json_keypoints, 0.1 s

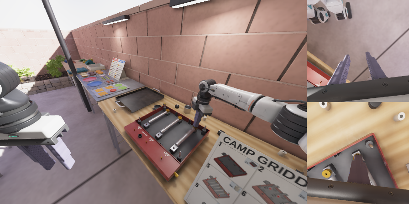R 618 -282 926, 0 0 -100, -100 -6 0, 0. L 330 270 1065, 0 0 -100, 0 100 0, 47. Base. Camera 160 -3 1380, 85 -3 -52, -3 -100 0
{"right": {"points": [617.8, -281.9, 1046.4, 627.6, -281.2, 926.4, 607.6, -282.3, 926.4]}, "left": {"points": [330.1, 269.6, 1184.9, 330.4, 303.1, 1065.0, 330.5, 236.6, 1064.9]}, "base": [0.0, 0.0, 0.000]}

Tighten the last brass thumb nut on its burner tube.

{"right": {"points": [617.9, -281.7, 1046.4, 626.1, -276.3, 926.4, 609.2, -287.1, 926.4]}, "left": {"points": [329.8, 269.5, 1184.8, 330.4, 303.1, 1064.9, 330.4, 236.6, 1064.7]}}
